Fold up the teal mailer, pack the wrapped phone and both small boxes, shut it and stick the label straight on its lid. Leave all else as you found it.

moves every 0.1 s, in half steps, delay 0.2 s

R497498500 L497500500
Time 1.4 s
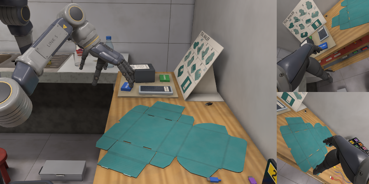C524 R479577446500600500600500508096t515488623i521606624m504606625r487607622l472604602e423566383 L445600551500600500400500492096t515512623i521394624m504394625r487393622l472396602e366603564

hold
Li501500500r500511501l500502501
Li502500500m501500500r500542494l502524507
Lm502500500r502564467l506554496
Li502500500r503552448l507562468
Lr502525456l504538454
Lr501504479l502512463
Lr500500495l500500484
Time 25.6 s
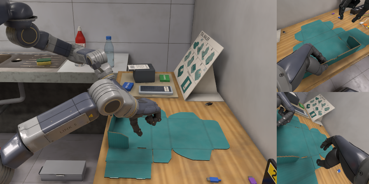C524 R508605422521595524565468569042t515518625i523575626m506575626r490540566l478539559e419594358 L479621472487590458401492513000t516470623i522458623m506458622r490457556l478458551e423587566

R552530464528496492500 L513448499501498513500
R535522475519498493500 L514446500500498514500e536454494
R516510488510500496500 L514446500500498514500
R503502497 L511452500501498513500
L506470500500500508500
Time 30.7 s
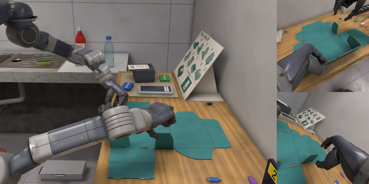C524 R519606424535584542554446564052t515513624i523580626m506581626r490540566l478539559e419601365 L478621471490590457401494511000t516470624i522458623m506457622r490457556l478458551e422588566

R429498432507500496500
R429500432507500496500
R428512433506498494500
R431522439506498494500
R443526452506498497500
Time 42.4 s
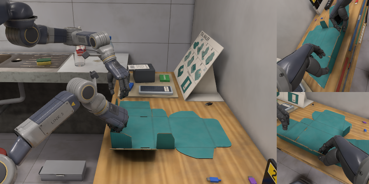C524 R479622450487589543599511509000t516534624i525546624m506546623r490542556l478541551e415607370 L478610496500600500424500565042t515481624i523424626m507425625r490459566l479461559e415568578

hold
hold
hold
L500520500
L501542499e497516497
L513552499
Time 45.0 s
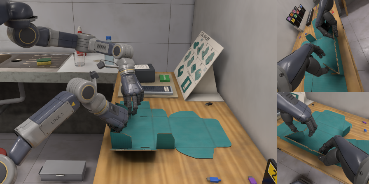C524 R479622450487589543599511509000t516534624i525546624m506546623r490542556l478541551e415607370 L491619478500600499464501593040t515480625i523424626m507425625r490459566l479461559e434572563

L548460554479472484500t500501500
L562468554479474484500
L571474557478476485500
R500510500497498506500 L575486558475480485500
R503500500498498510500 L576502557472484488500e490546484
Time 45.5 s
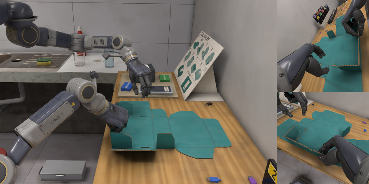C524 R479622450487589543599511509000t516534624i525546624m506546623r490542556l478541551e415607370 L505606494515597481440524577042t515481625i523424626m507425625r490459566l479461559e423574571

R508480500498500513500 L575520550469494491500
R513460502500500514500 L570530544468502492500
R514448500500498514500 L553530532472504494500
R513446499500498514500e552452500 L535522522480502494500
R510446499501500516500e548452501 L517512512490500496500
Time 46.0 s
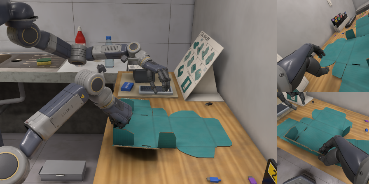C524 R482616450477588542597521509000t516534624i525546624m506547623r490542556l478541551e422602370 L525610507525586456438549561042t515481625i523424626m507425625r490459566l479461559e423588565

R510450499502500514500
R506468500500498508500 L499498499500500500500
R500488500500498503500
hold
R499500499
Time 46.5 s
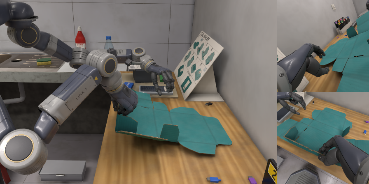C524 R484605451467585542594531510000t516534624i525546624m506547624r490542556l478541551e434592371 L529612509527583450439555558042t515481625i523424626m507425625r490459566l479461559e425591560

hold
hold
L496498498
hold
R496500498
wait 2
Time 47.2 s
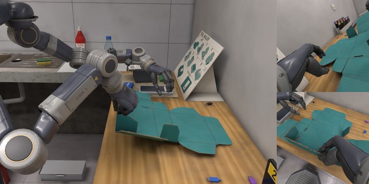C524 R484605450467585542594531510000t516534624i525546624m506547623r490542556l478541551e434592371 L529612509527583450439554558042t515481625i523424626m507425625r490459566l479461559e425591560

Rm499488492r500501499
L496506501496500498500t500506500i500495500m500495500
L494520503492502497500
L496534501489502494500
L497538500489500494500
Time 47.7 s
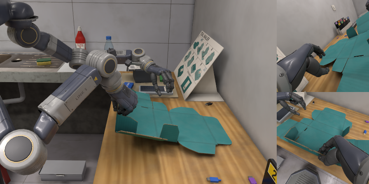C524 R484605450467585542594531510000t516534624i525546624m506547623r490543556l478541551e433592371 L529612509527582449440555557044t515482625i523424626m507424625r490459566l479461559e425592560

L496540498492500497500
L499538496e503510486
L499530487e506504489
L499514476
R496510498500500497500 L498502469
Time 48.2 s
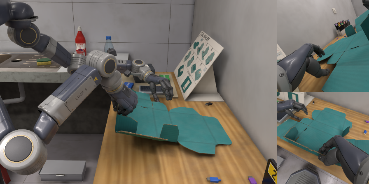C524 R484605450467585542594531510000t516534624i525546624m506547623r490543556l478541551e433592371 L529623508529577443442562553052t515487625i523420626m507420625r490459566l479461559e424598555

R489532497500500492500 L498498466
R483546500499500487500 L498498472
R482550501500500486500
R483550500500500486500 Lt500499500
R482552498500500486500t505531486i494489494e449538496
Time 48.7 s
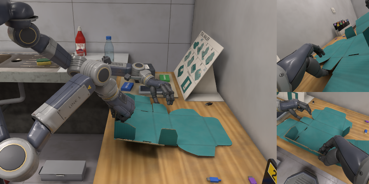C524 R482612450474587542596524510000t516534624i525546624m506546623r490543556l478541551e428597370 L529625501529577443442562553053t515488625i523420626m507420625r490459566l479461559e424600552

R484544501500500489500 L496490493
R492532500 L493478481503500500500
R496522498 L492466469508500500500
Rt503531486i498488494m499489494 L493458457516502499500e509472521
R499520499497500503500 L494460448521502499500t501498500
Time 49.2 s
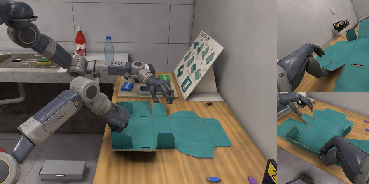C524 R480622450483589543598514510000t516534624i521546624m505547623r490543556l478541551e417606370 L528622499529578444442561554053t514487625i523420626m507420625r490459566l479461559e424599553

L497470439523502501500
L499486432521504499500t502498500
L500502431520506498500
L502518435518506499500e534476481
L501532441513508502500e533484474
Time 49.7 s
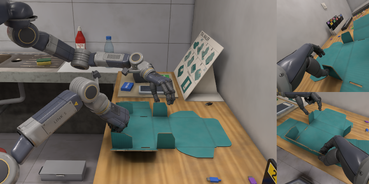C524 R480622450483589543599514510000t516534624i521546624m506547623r490543556l478541551e417606370 L527615484529587459444550567052t514487625i523420626m507420625r490459566l479461559e429591556

L501538455507508504500
L502536473504504504500
L500512497501500501500
L499474525497496497500t501499499
L497450552490492496500
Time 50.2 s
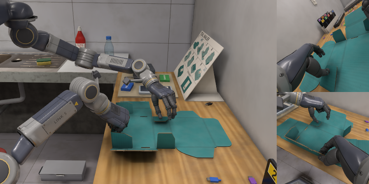C524 R480622450483589543599514510000t516534624i521546624m506547623r490543556l478541551e417606370 L527623472524591466447542574051t515486624i523420626m507420625r490459566l479461559e437588550

L493444573485490495500
L485444583486492494500t499501501e452508546
L474448580492496491500t499502501e449502548
L459458575495498491500e441510545
L443476574496500493500e428522538
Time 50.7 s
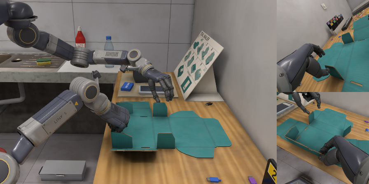C524 R480622450483589543599514510000t516534624i521546624m506547623r490543556l478541551e417606370 L525610489532586459445551566051t516486624i523420626m507420625r490459566l479461559e429589559

L435486573494500494500e421528531
L432492571493500496500e419532522
L430496569493502496500e419532514
L430498569493502496500e419530505
L429506568493500496500e419532497
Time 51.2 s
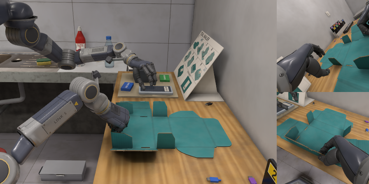C524 R480622450483589543599514510000t516534624i521546624m506547623r490543556l478541551e417606370 L509604509538581455448558562052t515487625i523420626m507420625r490459566l479461559e408595568

L428518563493500496500e420536485
L435524554494502497500
L451524538496502496500
L470518523
hold
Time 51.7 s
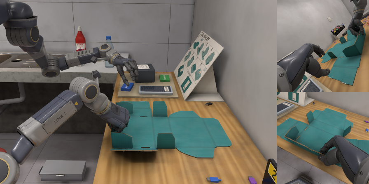C524 R480622450483589543599514510000t516534624i521546624m506547623r490543556l478541551e417606370 L490607526542576450451565559052t515487625i523420626m507420625r490459566l479461559e387604566

L499502501
hold
hold
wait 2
L501502499
hold
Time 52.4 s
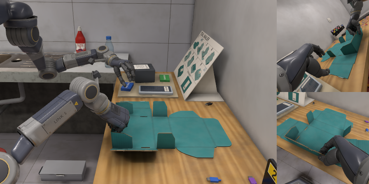C524 R480622450483589543599514510000t516534624i521546624m506547623r490543556l478541551e417606370 L488609528542576450452566558052t515487625i523420626m507420625r490459566l479461559e383607564

L501500499
L501500499
hold
R496518498 L501502499t500496500i500504500m500505500
R496510498 L501516499497502500500t500495500i500505500
R497500500 L501530499496502498500t500498500i500501500m500501500
R503484500498500507500 L500542497497502497500t500491499i500504499m500504499r500500499l500500499e498514483
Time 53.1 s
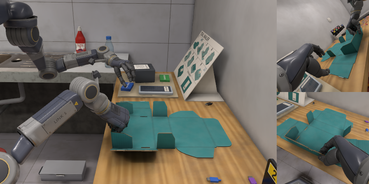C524 R480622450483589543599514510000t516534624i521546624m506547623r490543556l478541551e417606370 L488609528542576450452565558051t515486625i523420626m507421625r490459566l479461559e383607564

R507468499500500511500 L500546494497502497500t500498500i500502500m500501500r500501500l500501500e498514483
R510458499500500511500 L499546490t500495499i500504499m500504499r500500499e500516480
R510456499500500511500 L498542483t500502500i501500500m500499500r500500501l500500501e500516480
R510456499501500513500 L498528469i500499500e499512482
R508464500501500510500 L498512460e498510483
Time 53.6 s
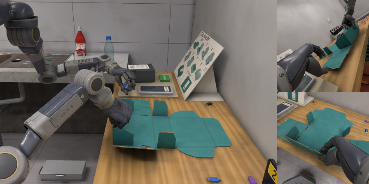C524 R481617450478588542598520510000t515535624i521547624m506547624r490543556l478541551e424601370 L489619527542573447454568557039t515479624i523425625m507426625r490460566l479461559e383611559

R501494499500500503500 L498502463e499508487
R490524498500500494500 L498500472e500506492
R484538498500500489500 L498500483e500504497
R484540498500500489500t504530486m498487492
R486540500500500489500
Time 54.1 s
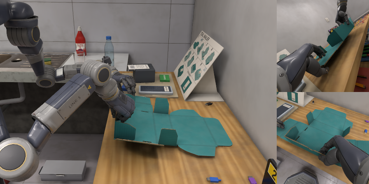C524 R482612450473587542596525510000t515535624i521547624m506547624r490543556l478541551e427598370 L489624518542573447454568557041t515481624i523425625m507425625r490460566l478461560e382614555

R487540501500500489500 L499494499
R492534500 L499476496
R494524500e484508498 L499454490
R496522498 L499440482
Rm498488493 L501434469501500501500
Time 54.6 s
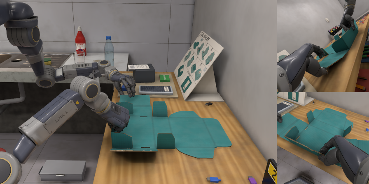C524 R480622450483589543598515510000t516535624i521547624m506547623r490543556l478541551e417607371 L489622517542573447454568557042t515482624i523425625m507425625r490460566l478461560e382613556

L504436458508500506500e522468540
L504442446515500510500e534450556
L504450438518500513500
L505458429517500515500
L505468424518500516500t500498500
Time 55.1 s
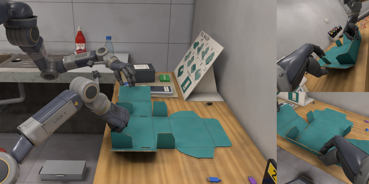C524 R480622450483589543599514510000t516534624i521546624m507547623r490543556l478541551e417606370 L489606508539578452451562561043t515483624i523425625m507425625r490460566l478461560e388605565

L503478422517500515500e579432527
L503488436511500509500t500497500
L502494459506498506500
L501496504506496506500
L500496547507496504500
